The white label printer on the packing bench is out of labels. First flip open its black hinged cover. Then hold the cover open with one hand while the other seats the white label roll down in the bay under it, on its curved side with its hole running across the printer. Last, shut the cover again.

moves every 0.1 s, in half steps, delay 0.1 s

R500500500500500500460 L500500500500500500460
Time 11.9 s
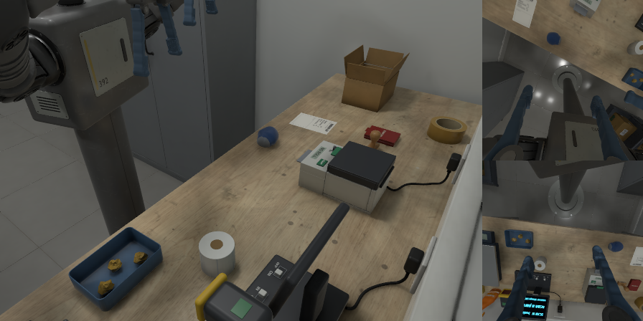C535 R454562431500600500534500594124e423519357 L472552489500600500467500406124e489513567

R513510502502506499460 L511512494496498499460
R535524504508516498460 L529532485491494497460
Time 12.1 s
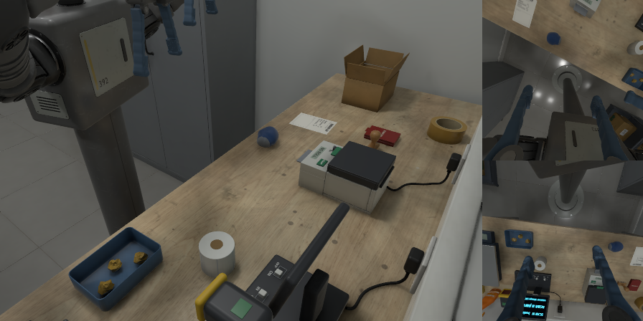C535 R454563431500600500534500594124e423519357 L472553489500600500467500406124e489514567

R561542506511528496500 L550554474483488493500
R580556506515538495460 L569572466478484490500
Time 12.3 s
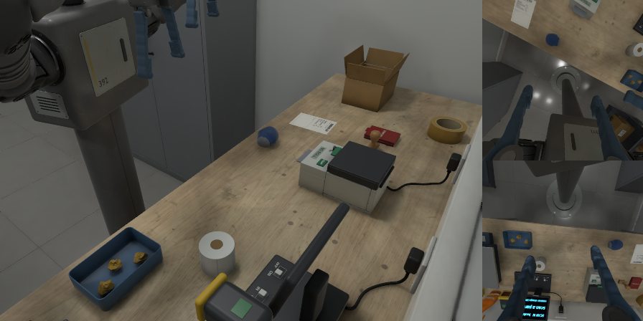C535 R458565431501600503540497592092e424522356 L475556488501600496469497405115e490516568

R594566506518544496460 L580582460474480489460
R605572507520548496460 L586588460472480490460
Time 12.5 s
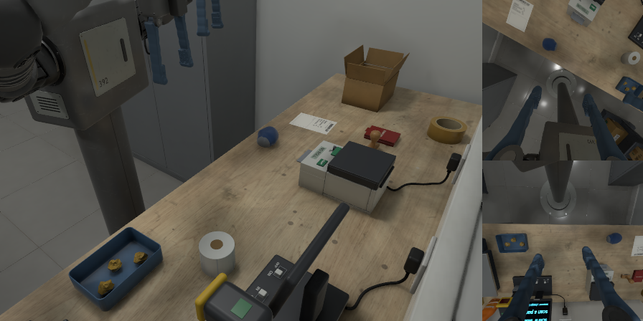C535 R465570432502600507550493587084e427526355 L481562485504599490474492404075e493522570

R613574504522550497460 L592590460470480491460
R616576503522550497460 L595592462470480491471
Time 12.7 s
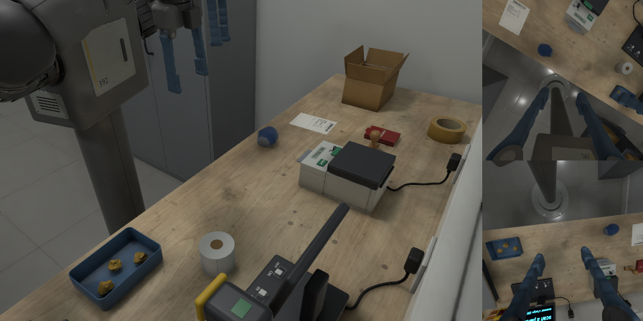C535 R473576432504599512560488579055e430532355 L488569482507598483479485403035e495528572

R618576502523550499460 L597590463468478491500
R621578504523550499460 L597592463468478491500
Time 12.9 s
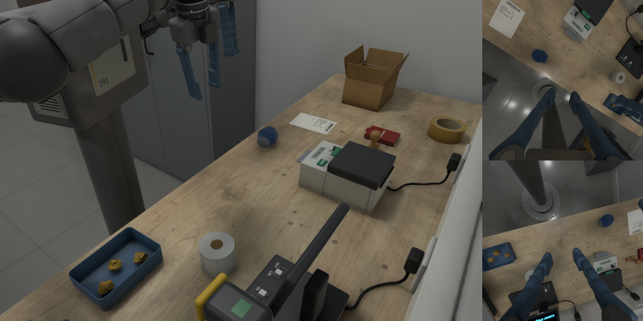C535 R482581433506598517570484569044e433537355 L495576479510597476483478404030e496535575

R621578504523550501460 L600590464466478492500
R621576504523550501460 L600590464466480492500
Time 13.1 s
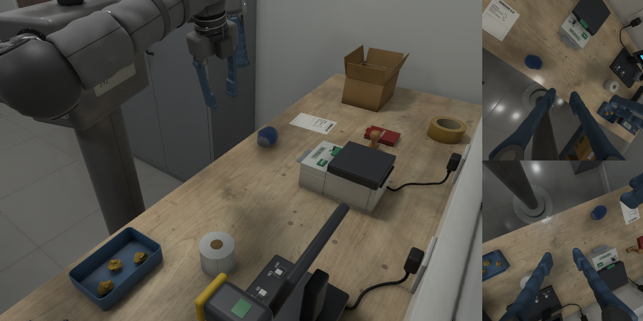C535 R492587433508597522579480558044e435543355 L503583476514594469489470405030e497542577

R618576502524550503500 L602588466464480492500
R618574502525550505500 L602586466464480492500
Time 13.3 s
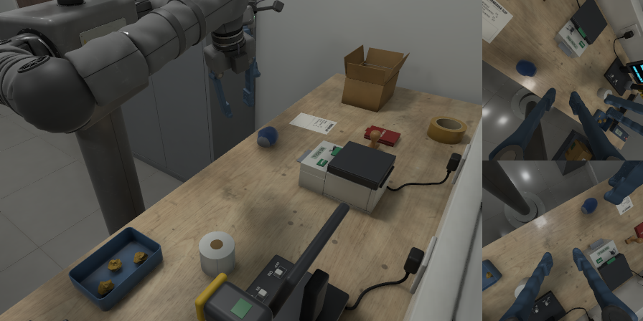C535 R501593433510596527586478546044e438549356 L511590473517591461493462408030e497549580

R614572504527548506500 L604584465463478495500
R611570507527548506500 L606582464461478496500
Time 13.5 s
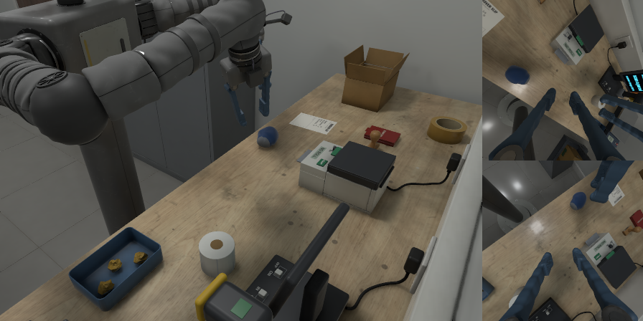C535 R510599433512594532592477533026e441555358 L519597470521586454497453412030e497556582

R607568506528546508474 L606580462459478496500
R601566508526546509500 L607576460457478497500
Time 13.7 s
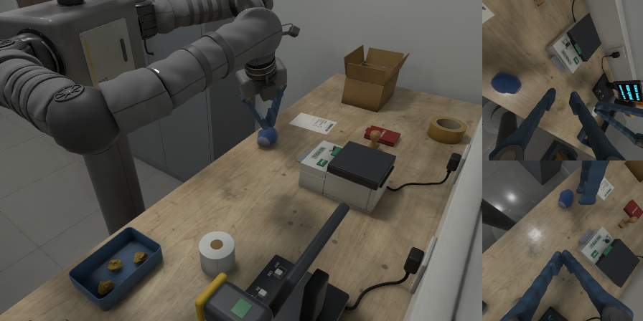C535 R518604434514592537595477520000e443560360 L527603467524581446502444417030e496563583

R595562510526546511500 L602572459455480497500
R590560511529546512500e527572538 L599564456455480497500
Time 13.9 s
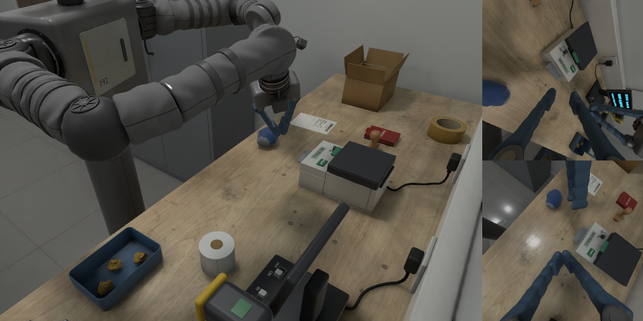C535 R525609435516590542598480507000e446565363 L535609464527575439506436424030e496569584

R583556516530546514500 L591554455454480500500
R574552516530544514500 L584546453454482500500
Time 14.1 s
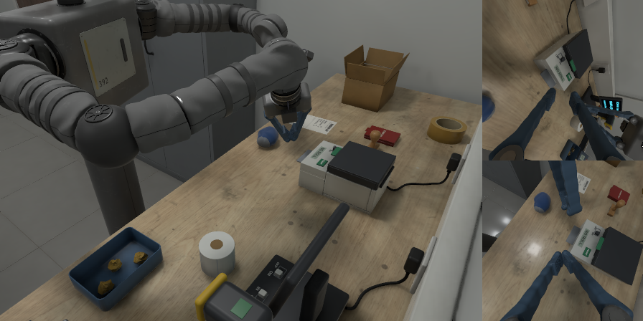C535 R532614436518587546598483493000e448570366 L542613461531567432510427432030e495576583

R564548517528542514500 L573536452456484501500
R553542521528540514500 L564526450456484501500
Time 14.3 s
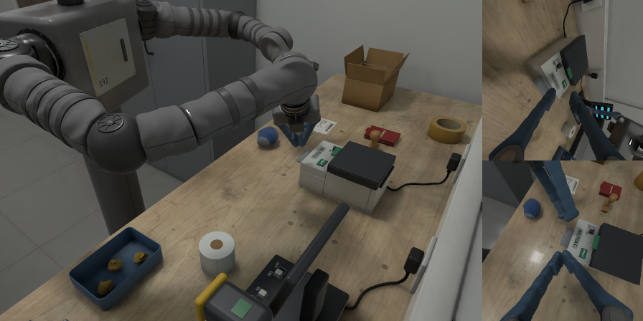C535 R537617437520584551598488481000e450575369 L548616457533559426513420442030e494581582

R540536521526536515500 L552514452461486502500
R529530520523532514500 L540506454465488501500
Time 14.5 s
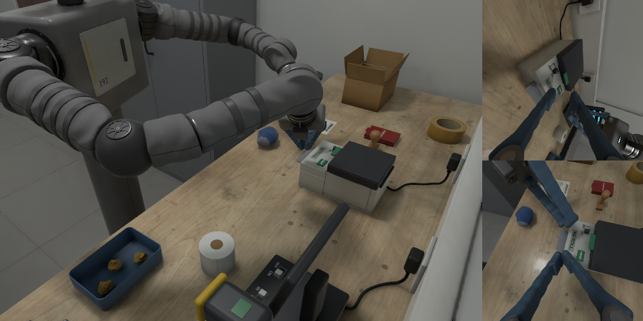C535 R541621439521581554595494471000e450579371 L552618453536551422516414451030e494587580

R519520515518524511500 L527502466473492502500
L514500479
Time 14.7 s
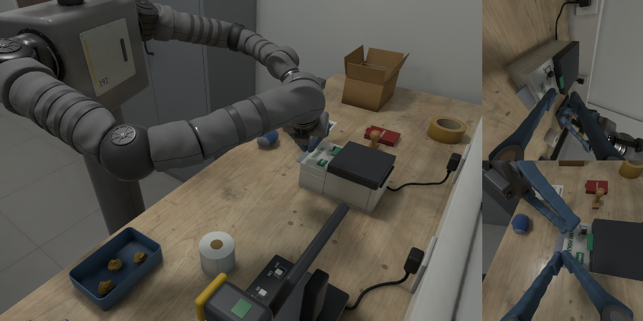C535 R543623440523579557593500464000e451581373 L554619450537545419517411459030e494590578

R506504505
hold
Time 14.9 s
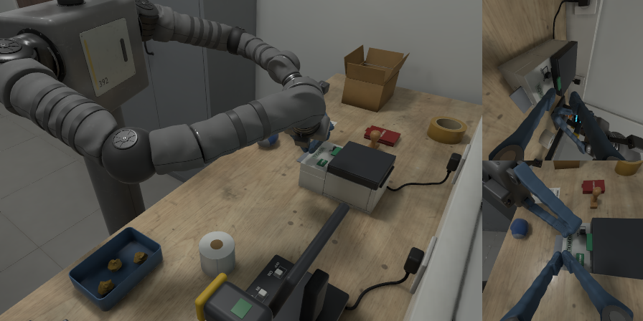C535 R543623440523578558592502461000e451582373 L555618449538542418518409462030e494592577

hold
R500500500
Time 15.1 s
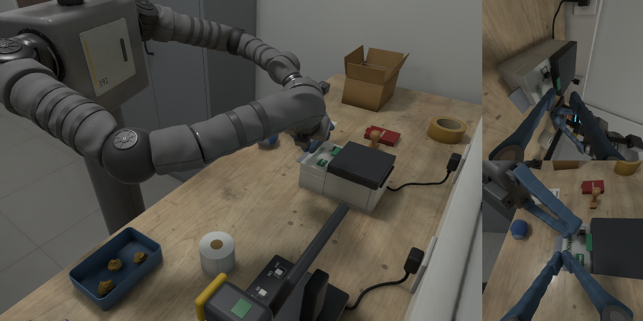C535 R543623441523578558592502461000e451582373 L555618449538542418518409462030e494592577

hold
R500508500 L503510489
R498518501500502500500 L507524470
R498528501 L513536456
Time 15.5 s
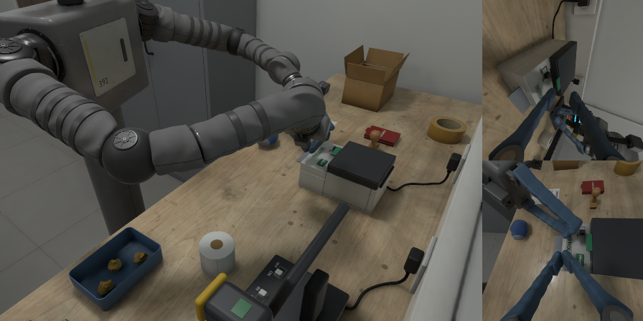C535 R543623441524578558592502461000e450583373 L556619448538542418518409462030e494593576

R498534501 L517542448
R500534500 L520536452
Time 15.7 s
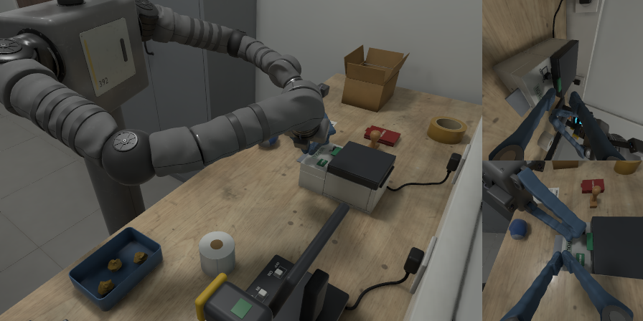C535 R543626441524578558592502460000e450584373 L557622444538542418518409462030e495595572

R500532500 L521524460
R500524500 L518512471
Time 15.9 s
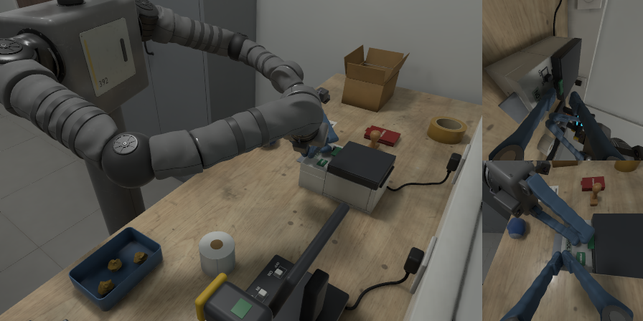C535 R543628441524578558592502460000e450586373 L558625441538542418518409462030e496596568

R500520500 L514504479
L510498486
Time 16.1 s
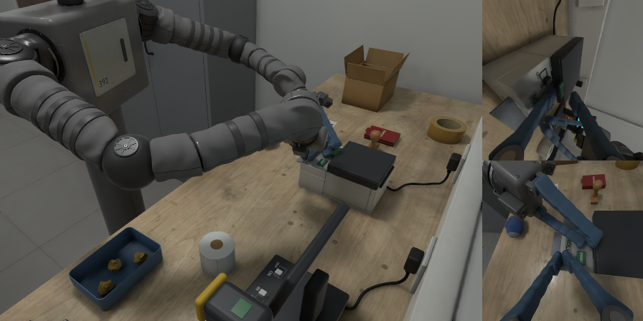C535 R543630441524578558592502460000e450586373 L560626438538542418518409462030e497596566

L506490492
L505482496
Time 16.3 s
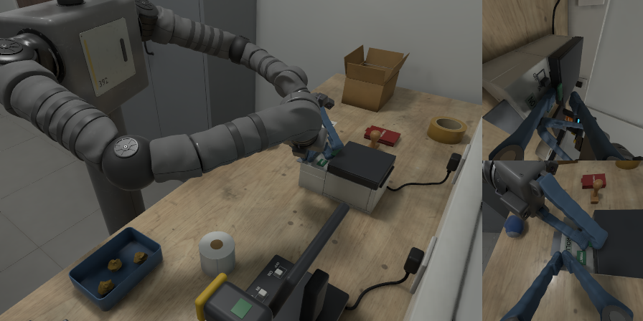C535 R543630441524577558592502460000e450586373 L560625437538542418518409462030e497596565

L504476499
L505468496
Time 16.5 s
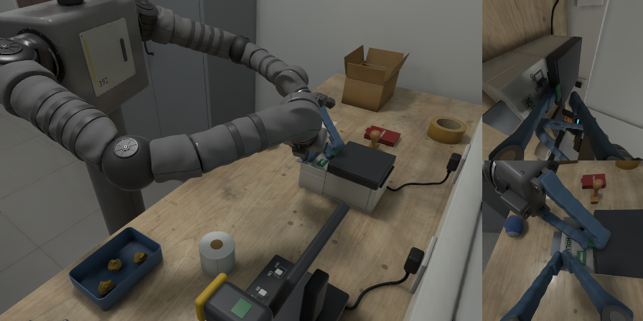C535 R543630441524578558592502460000e450586373 L560624437538542418518409462031e498596565

L507454496
L512442492
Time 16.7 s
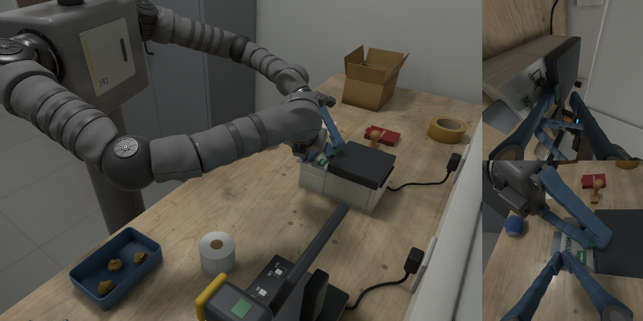C535 R543630441524578558592502460000e450586373 L561622437538542418518409462030e498594565

R500510500500500500540 L517436488
R493500490501506497540 L527422481497500499500
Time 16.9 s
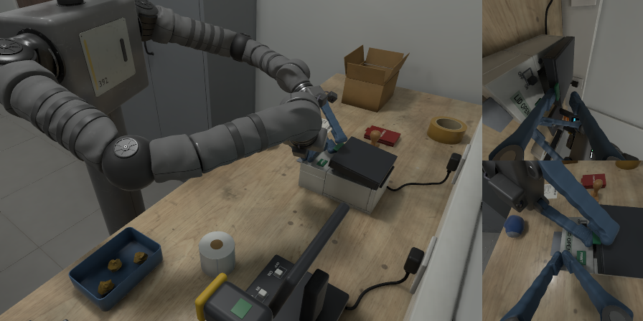C535 R543630441524578558592502460000e450586373 L562618436538542418518409462030e499592564

R479486473505514494540 L540412475495500497500
R458476448506520492540 L552408467492500496500
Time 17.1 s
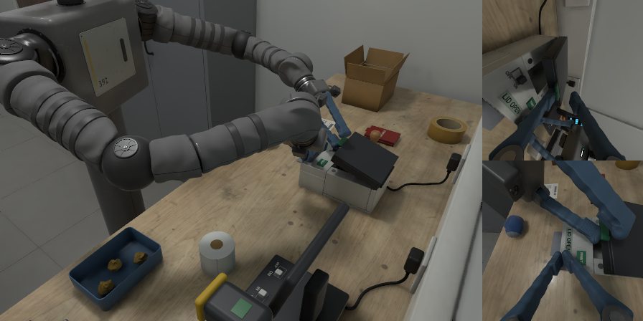C535 R542630441525577558591501459014e448587371 L564612435538541417518409462030e501589562

R440472424508522491540 L566408458490500495500
R423470409510522491540 L579416450490500495500
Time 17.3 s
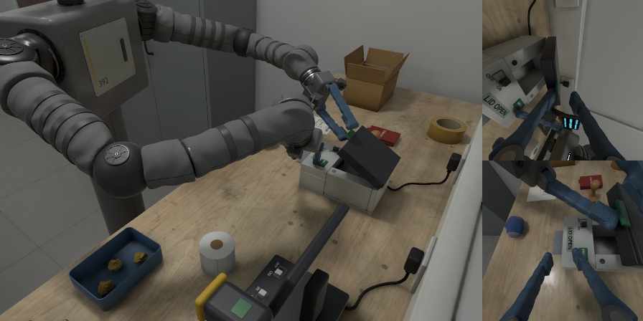C535 R540628436530576558589500454046e442589364 L568605432538539417517408464030e503586558

R410476402510520491540 L587428445490500495500
R405484398510518491540e366524408 L592444439490500495500
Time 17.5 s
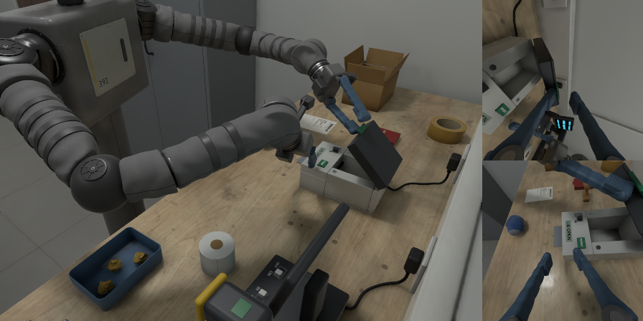C535 R534626430536573558586499449044e432590356 L574598428539537415515407467030e505584552

R402490397508516491540e363520418 L596460438490500495500
R402494397508514493540 L589476443490500495500
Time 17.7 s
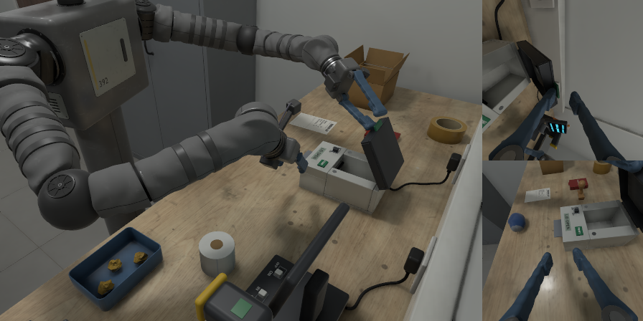C535 R526625422541571557583498444064e422592349 L581594424539534414514406469030e506583544

R402496395508514493530 L579490450490500495500
R402500395508512493500 L561500462
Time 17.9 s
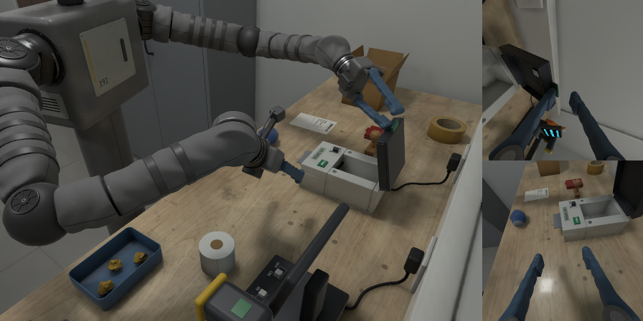C535 R519624414545569557581497441084e411593344 L588592419539531413513405472030e507582535

R402502395508512493500 L542504474
R402504395506512494500 L518502498
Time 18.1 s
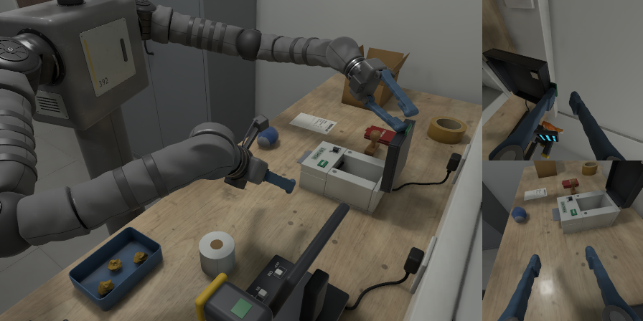C535 R511624405548567557578497438108e399592340 L592592416538529412512404474030e506582528

R402506395509514495500 L494496529
R402508395509514495500 L479502553
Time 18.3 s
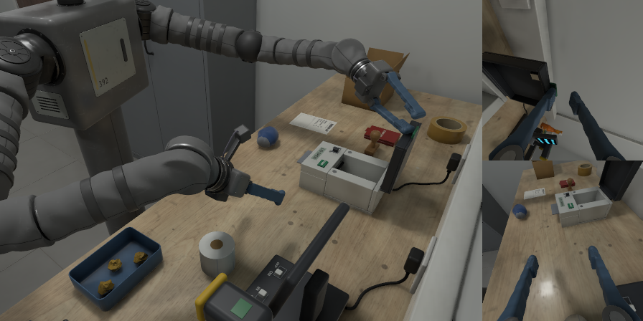C535 R504625397551565556576497435108e388590337 L594592415539529412512404474030e506582529

R402510395508514493500 L473514559
R404512394508514493500 L478532549
